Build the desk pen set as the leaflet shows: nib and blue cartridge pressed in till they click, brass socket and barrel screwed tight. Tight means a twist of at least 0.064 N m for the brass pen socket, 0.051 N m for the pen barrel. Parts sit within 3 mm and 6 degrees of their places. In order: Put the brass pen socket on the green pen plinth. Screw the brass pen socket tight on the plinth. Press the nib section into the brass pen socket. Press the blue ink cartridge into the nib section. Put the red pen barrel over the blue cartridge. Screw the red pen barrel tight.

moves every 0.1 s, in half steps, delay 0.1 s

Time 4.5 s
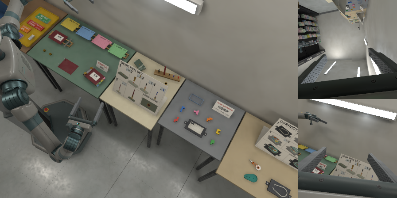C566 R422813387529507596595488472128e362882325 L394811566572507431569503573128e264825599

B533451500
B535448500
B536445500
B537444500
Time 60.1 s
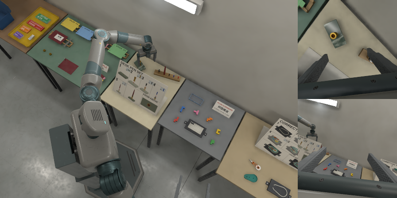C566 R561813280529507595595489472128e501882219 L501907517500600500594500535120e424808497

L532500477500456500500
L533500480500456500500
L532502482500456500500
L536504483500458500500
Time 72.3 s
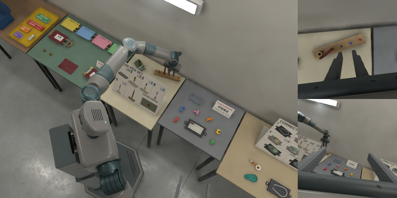C566 R561813280529507595595489472128e500882219 L551913495505599510587500451029e469815484

L520536516
L507518509
hold
hold
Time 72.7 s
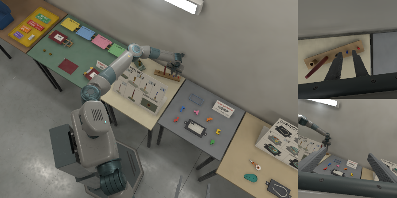C566 R561813280529507595595489472128e500882219 L557922499506599510587500451029e476821479

hold
L498504499
L499510502501500498497
L499520502
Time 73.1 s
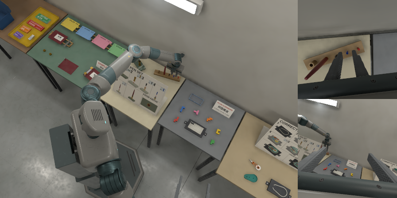C566 R561813280529507595595489472128e500882219 L557923499506599510587500451027e476821479

L499528502502500501497
L497534501
L497532501
L497526501
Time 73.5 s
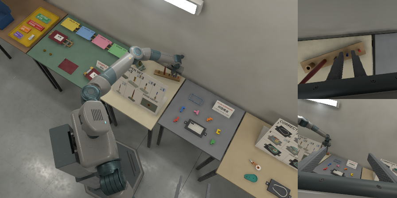C566 R561813280529507595595489472128e500882219 L558928499506599511587500451023e478824477

L497518501
L498508499
L498502499501500498497
L498498499501500498497
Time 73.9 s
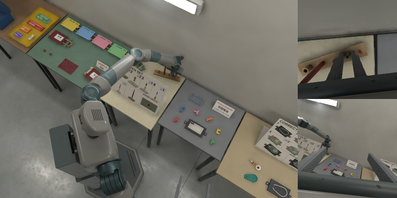C566 R561813280529507595595489472128e500882219 L558931500506599511587500451023e479827475

L496498499500500500478
hold
hold
L498498499
hold
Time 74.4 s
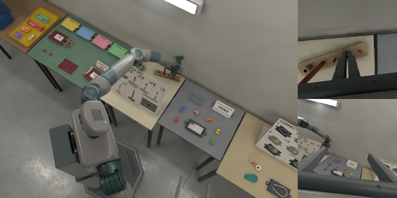C566 R561813280529507595595489472128e500882219 L558931500506599511587500451006e478827476

hold
L498492499
L498484499
L496468499
L495450496
L488428491
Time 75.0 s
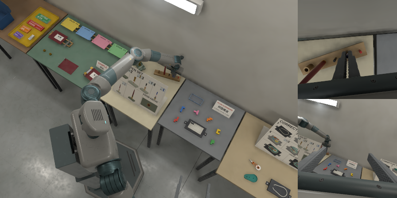C566 R561813280529507595595489472128e500882219 L558929500506599511587500451006e478825476

L480412484
L465402479
L449400477
L426408482498498499500e426436546
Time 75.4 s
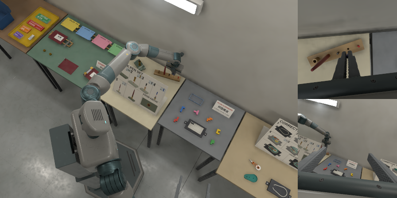C566 R561813280529507595595489472128e500882219 L555916497506599512587500451006e472816482

L408420490497496501500e412446545
L394442506497494501500e400462542
L386462522499494502500e391476537
L381480540499494502500
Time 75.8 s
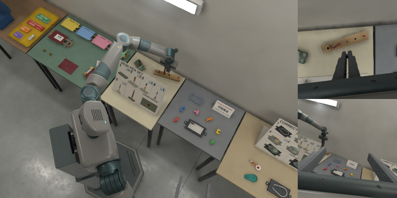C566 R561813280529507595595489472128e500882219 L541901496507599511588500453006e456806490

L381492553499494502500
L381502563499494502500
L386504569500494500500
L387506572
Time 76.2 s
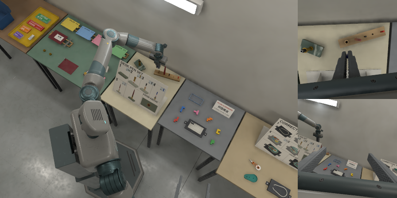C566 R561813280529507595595489472128e500882219 L521899504506599511590500456006e436805496

L391506573500496500500
L392506574
L397504573
L407506564
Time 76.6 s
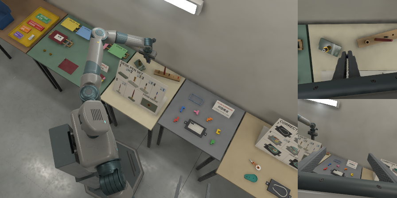C566 R561813280529507595595489472128e500882219 L502901517506599511591500458006e419805497

L421508554
L444508537
L463506525
hold
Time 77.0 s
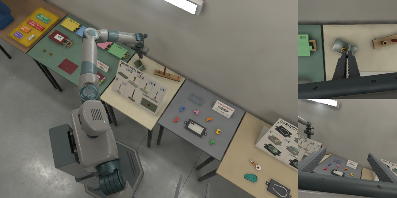C566 R561813280529507595595488472128e500882219 L487902527506599511591500458006e408805496

hold
L496498499
hold
hold
L499504497
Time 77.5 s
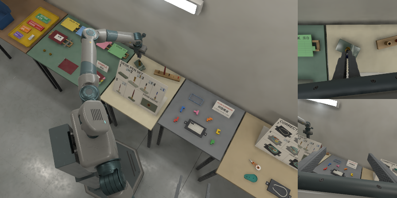C566 R561813280529507595595489472128e500882219 L485903529505599511591500458006e406805496

L499512497
L499522497
L499528497
L498530499500500500500
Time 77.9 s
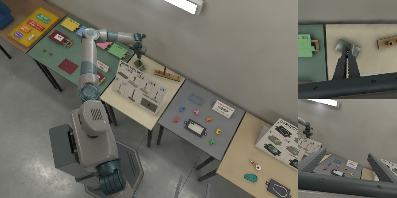C566 R561813280529507595595489472128e500882219 L485906529505599511591500458006e407806496

L498528499
L499524497
L499516497
L499514497
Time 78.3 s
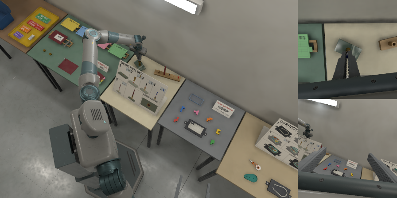C566 R561813280529507595595488472128e500882219 L485910529505599511591500458006e409807496

L499516497
hold
hold
L499508497
L499500497
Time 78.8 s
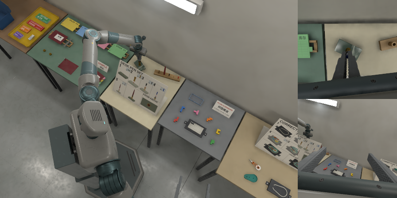C566 R561813280529507595595489472128e500882219 L485910529505599512591501458006e409807496

hold
L501500498
L501502496
L501506498
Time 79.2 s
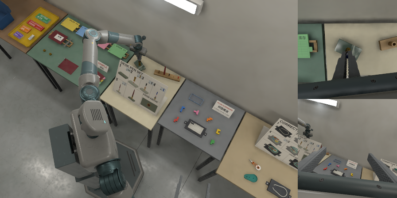C566 R561813280529507595595489472128e500882219 L485910529505599511591500458006e409807496

L499506497
L499508497
L499506497
hold
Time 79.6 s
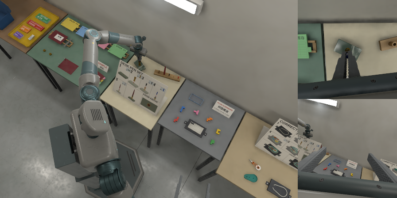C566 R561813280529507595595488472128e500882219 L486911529505599511591500458006e409807496

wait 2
L496508499
L496512499
L494518498
L492526497
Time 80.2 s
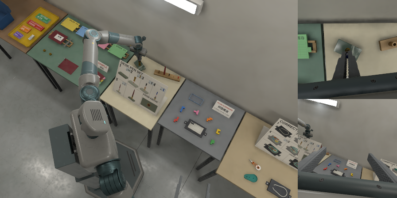C566 R561813280529507595595489472128e500882219 L486911528505599512591500458006e409808496

L491530497e510502502
L491532497
hold
hold
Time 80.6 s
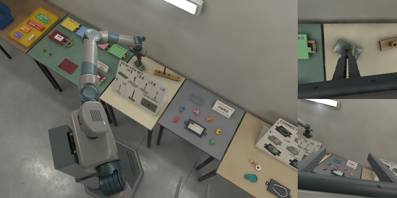C566 R561813279529507595595489472128e500882219 L485912528506599513591500458006e410807496

hold
hold
hold
L492522499
L494518500
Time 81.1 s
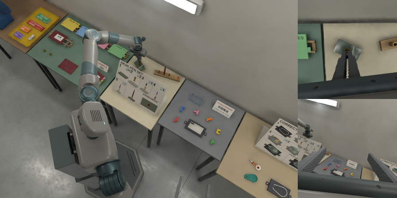C566 R561813279529507595595489472128e501882219 L485912528506599512591500458006e410807496

L496510499
L498502499
L498496499
L501494498
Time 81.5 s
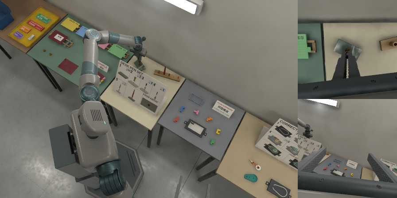C566 R561813280529507595595489472128e501882219 L485912528505599511591500458006e410807496

L501492498
hold
hold
hold
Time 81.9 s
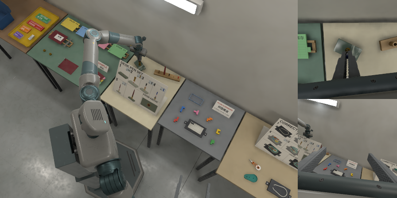C566 R561813280529507595595488472128e501882219 L486912528505599511591500458006e410807496

hold
hold
L498496499
L498498499500500500521
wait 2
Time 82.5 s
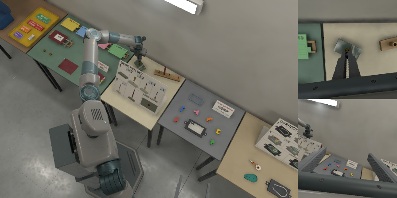C566 R561813280529507595595488472128e501882219 L486912529505599511591500458021e410807496

L499500497
L499498497500500500534
L499492497
L499482497500500500540
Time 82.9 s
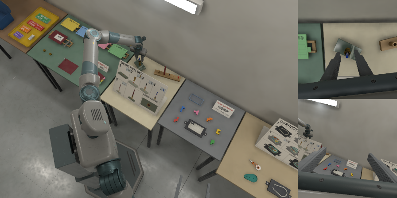C566 R561813280529507595595489472128e501882219 L486912529505599511591500458042e410807496

L505462498500500500540
L516444497500500500529
L535426491500502500500
L556416486499504502500
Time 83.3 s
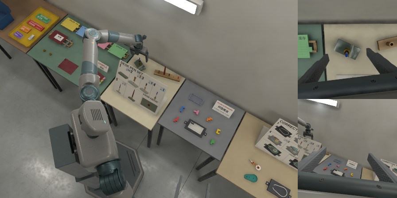C566 R561813280529507595595489472128e501882219 L487907528505599511591500458120e409806496

L577418470497512503500
L591428454496518505500e577480505
L600448436494526506500e591482501
L604466425494530506500e601488496
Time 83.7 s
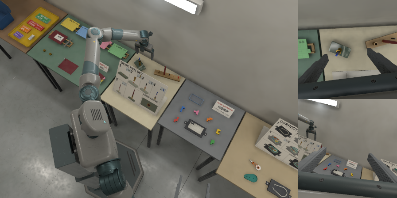C566 R561813280529507595595488472128e501882219 L498894524504599509588501453120e416804497

L601492420492534505500e605496493
L601514422492534505500
L597542433492530505500
L593566449492526504500
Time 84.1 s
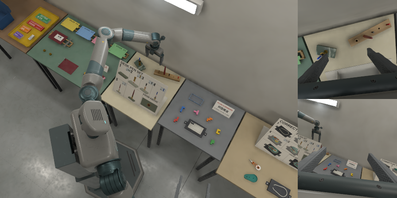C566 R561813280529507595595489472128e501882219 L517891512502600504578501437120e434802496

L582586468495518502500
L570598483
L555600496500504500500
L539596504501502498500
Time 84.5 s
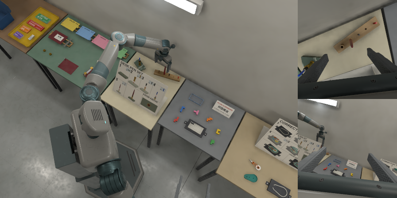C566 R561813280529507595595489472128e500882219 L532904505499600500569501428120e453809491

L521582506
L509566505
L503544503
L499528502
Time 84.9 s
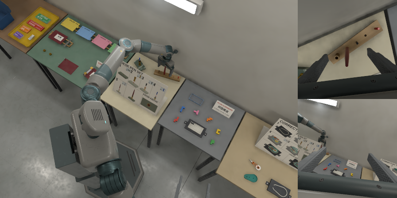C566 R561813280529507595595489472128e500882219 L537920505499600500568500427120e462818487

L498514499
hold
hold
hold
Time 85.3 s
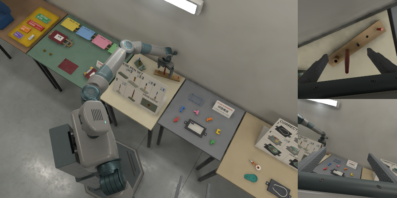C566 R561813280529507595595489472128e500882219 L538924506500600500569500427120e463820486

L499496502500500500460
L499494502500500500460
L500494500500500500460
L498496499500500500460
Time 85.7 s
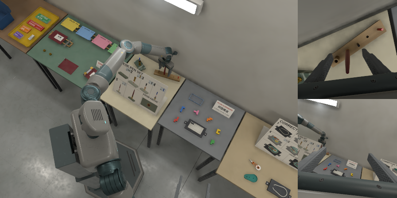C566 R561813280529507595595489472128e500882219 L538924506500600500569500427080e463820486

L498498499500500500460
L498498499500500500461
hold
hold
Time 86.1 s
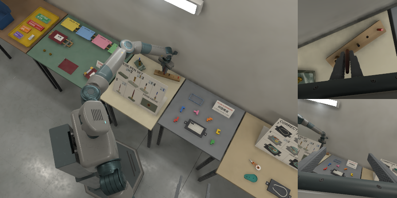C566 R561813280529507595595489472128e500882219 L538923506500600500569500427014e463820486

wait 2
L498492499
L498484499
L498466499
L496450499e491470507
L487432500e480458514
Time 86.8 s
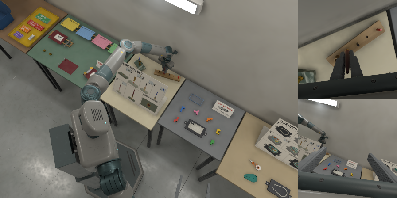C566 R561813280529507595595489472128e500882219 L538921506500600500569500427014e462819486

L474422501
L459422502498494499500
L447430504498488499500
L445446504498480499500
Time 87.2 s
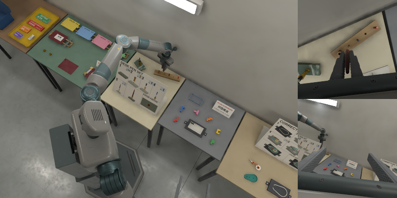C566 R561813280529507595595489472128e501882219 L534909506500600501569500428014e456811490

L449460505499472502500
L459474502499464502500
L467484503499458502500
L471488502500456500500
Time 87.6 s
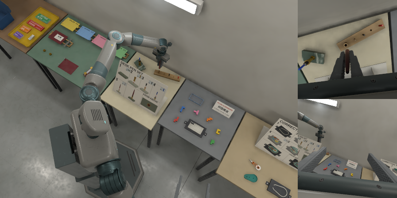C566 R561813280529507595595488472128e501882219 L526901507500600500579500439014e446807493

L476488502500456500500
L476488502500456500500
L475490504500454500500
L475490504500454500500
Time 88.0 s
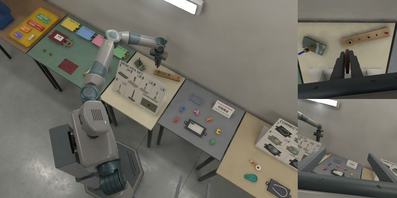C566 R561813280529507595595489472128e501882219 L521900508500600500593500462014e441806495

L475490504500454500500e480488503
L475490504500456500500
L475490504500456500500
L475492504500456500500
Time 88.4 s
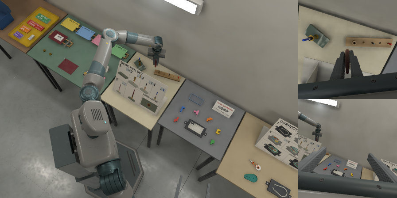C566 R561813280529507595595488472128e500882219 L517898509500600500599500489014e437805495

L475492504500454500500
L476490506500454500500
L476490506500454500500
L476490506500456500500
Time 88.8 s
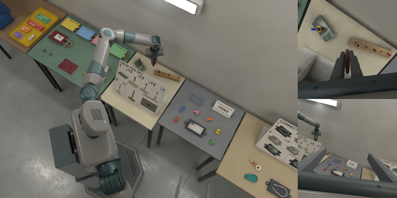C566 R561813280529507595595489472128e500882219 L513897510500600500599500517014e433804496

L478492507500456500500
L480492510500456500500
L479492511500454500500
L479492511500454500500
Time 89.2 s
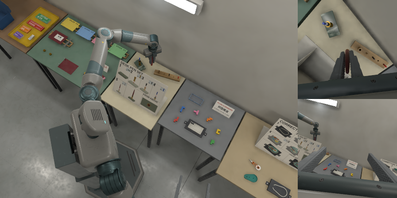C566 R561813280529507595595489472128e500882219 L510896511500600500590500543014e430804496

L479492511500454500500
L478492513500456500500
L478492513500456500500
L480492514500454500500
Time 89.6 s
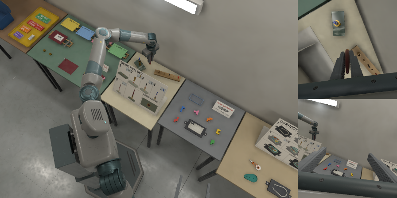C566 R561813280529507595595489472128e500882219 L506895514500600500575500566014e426804497

L482492515500454500500
L482492515500454500500e493494502
L480490514500456500500e491492501
L477488517502456501500
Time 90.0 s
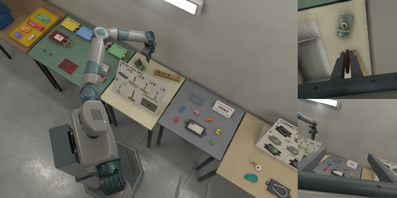C566 R561813280529507595595489472128e500882219 L503894516500600499554501584014e424804497

L471486521502458501500
L458484527502464501500
L445482535500472500500
L435480538500482500500
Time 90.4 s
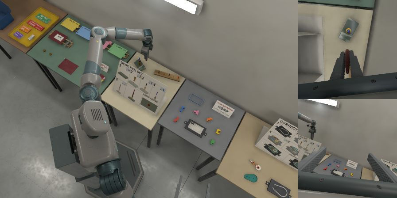C566 R561813280529507595595489472128e501882219 L499892520500600500531500595014e420803497

L433484538500490500500
L443488528
L459494519500498500500
L478498509
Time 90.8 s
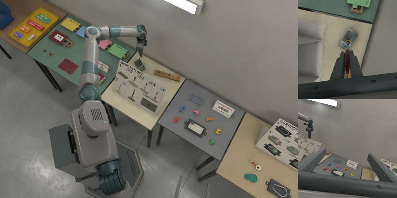C566 R561813280529507595595488472128e501882219 L489890526500600500523500597014e411802497

hold
hold
hold
L499504497
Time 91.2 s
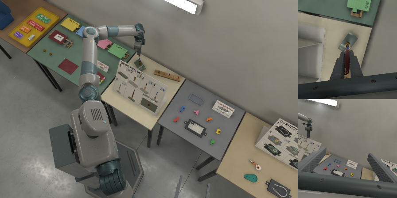C566 R561813280529507595595489472128e501882219 L485890528500600500523500597014e409803496

L500516500
L500534500
L500550500
L500558500
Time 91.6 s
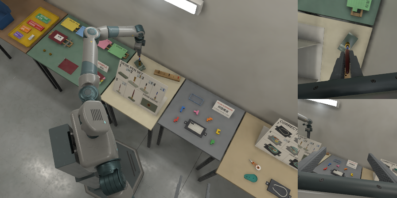C566 R561813280529507595595488472128e501882219 L485894528499600500523501597014e410803496

L500556500503500499500
L501546498
L499534497
L499520497
